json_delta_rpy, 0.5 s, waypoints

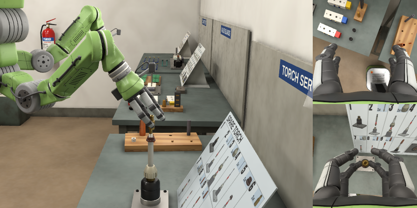R 479 -513 1056, 57 -15 -80, -26 -97 0, 29, tips 18 -22 147, 18 22 146, -18 15 148, -18 -14 147. L 535 273 1096, 46 0 -89, 0 -100 0, 126, tips 18 74 147, 18 -74 147, -18 -74 147, -18 74 147. Base. Camera 177 -1447 1363, 30 92 -26, 95 -31 1

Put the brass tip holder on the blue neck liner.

{"right": {"position": {"x": -0.1, "y": 2.2, "z": 0.1}, "rotation": {"roll": 0.0, "pitch": 0.1, "yaw": 0.5}, "thumb": {"thumb_x": 0.0, "thumb_y": -0.1, "thumb_z": 0.0}, "index": {"index_x": 0.0, "index_y": 0.3, "index_z": 0.1}, "middle": {"middle_x": 0.0, "middle_y": -12.9, "middle_z": -4.4}, "ring": {"ring_x": 0.0, "ring_y": 12.0, "ring_z": -4.8}}, "left": {"position": {"x": 0.0, "y": 0.2, "z": 0.0}, "rotation": {"roll": 0.0, "pitch": -0.1, "yaw": 0.0}, "index": {"index_x": 0.0, "index_y": -0.1, "index_z": 0.0}, "ring": {"ring_x": 0.0, "ring_y": 0.1, "ring_z": 0.0}}, "base": {"forward": -0.1, "left": 0.1, "turn_left": 0.0}}
